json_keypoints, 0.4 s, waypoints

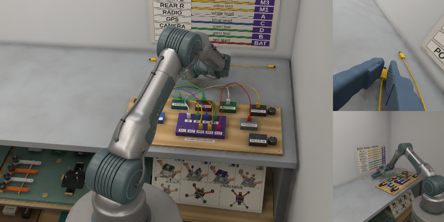R 670 -298 813, 70 60 -38, 68 -72 10, 10. Base. Camera -898 60 1964, 74 -16 -65, -24 -97 -3
{"arm": {"points": [585.9, -370.5, 858.8, 659.5, -287.2, 811.0, 680.1, -309.1, 814.2]}, "base": [0.0, 0.0, 0.000]}

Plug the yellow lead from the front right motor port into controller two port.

{"arm": {"points": [514.0, -357.6, 970.8, 585.7, -309.8, 886.6, 596.3, -326.7, 888.5]}, "base": [-0.1, 0.0, 0.000]}
